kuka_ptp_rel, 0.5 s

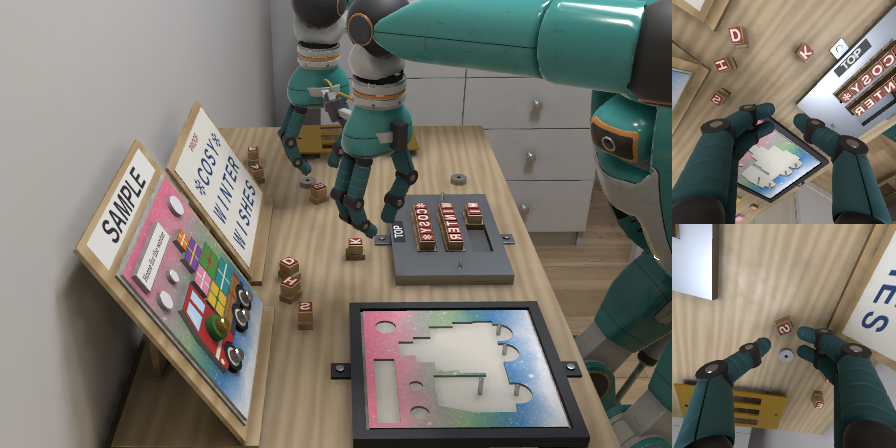R joints 119 49 -82 81 100 -86 50, 577 -94 918, 2 1 -100, 99 12 2, 29, tips 0 -23 146, 12 23 147, -12 22 146. L joints 127 61 -92 90 -71 84 -100, 552 160 954, 0 -1 -100, -89 -46 1, 20, tips 0 19 145, 12 -18 147, -12 -18 147. Torso joints 397. Base. Camera 759 965 1408, -17 -86 -49, -98 20 -1

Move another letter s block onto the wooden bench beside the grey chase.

R: PTP_REL {A1 -2.49, A2 -0.64, A3 -0.51, A4 0.51, A5 -1.93, A6 2.24, A7 0.53}
L: PTP_REL {A1 0.02, A2 0.02, A3 0.00, A4 0.05, A5 0.00, A6 0.00, A7 0.03}
L: GRIP(20.5)
